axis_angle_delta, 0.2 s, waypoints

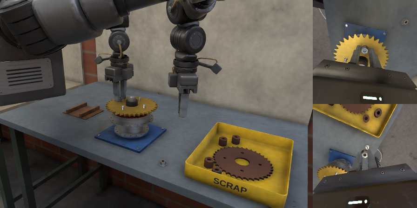R 428 -286 183, 0 0 -100, -51 -86 0, 16. L 386 12 144, 0 0 -100, 93 38 0, 26. Base. Camera -54 -786 471, 57 74 -36, 80 -60 3

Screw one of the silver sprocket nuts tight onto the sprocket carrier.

right position: 0.0 0.0 0.0; rotation: 0.51 -0.75 -0.42 0.2; gripper: 0.0
left position: -0.1 0.0 0.1; rotation: 0.01 0.00 1.00 30.0
base: 0.0 0.0 0.0
